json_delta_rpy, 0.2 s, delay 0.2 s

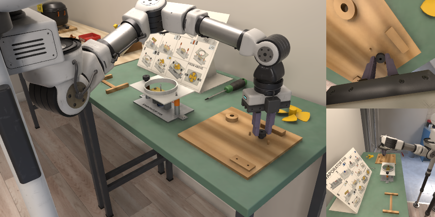R 681 -235 30, 0 0 -100, 89 -45 0, 24. Base. Camera 96 -648 483, 48 73 -48, 82 -57 -6

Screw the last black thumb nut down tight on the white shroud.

{"arm": {"position": {"x": -10.9, "y": 32.5, "z": 16.5}, "rotation": {"roll": 0.1, "pitch": 0.1, "yaw": -2.0}, "grip": 0.16}}
